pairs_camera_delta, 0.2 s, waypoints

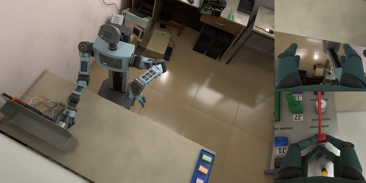R -528 255 1485, -33 94 5, 93 34 -17, 15, tips 19 -12 127, 19 19 131, -19 8 131, -19 -6 131. L -17 66 1398, -8 45 89, -96 -28 5, 112, tips 19 66 131, 19 -66 131, -19 -66 131, -19 66 131. Base. Camera 1730, 8 -46 -89

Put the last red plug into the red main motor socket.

R: position x=+2 y=+1 z=-1 rotation rx=-0.3 ry=+0.0 rz=+0.2 grip=+4 thumb thumb_x=+0 thumb_y=-2 thumb_z=+0 index index_x=+0 index_y=+3 index_z=+0 middle middle_x=+0 middle_y=+3 middle_z=+0 ring ring_x=+0 ring_y=-2 ring_z=+0 | L: position x=+0 y=+0 z=+0 rotation rx=-0.1 ry=+0.0 rz=+0.0 | base forward=+0 left=+0 turn_left=+0.0
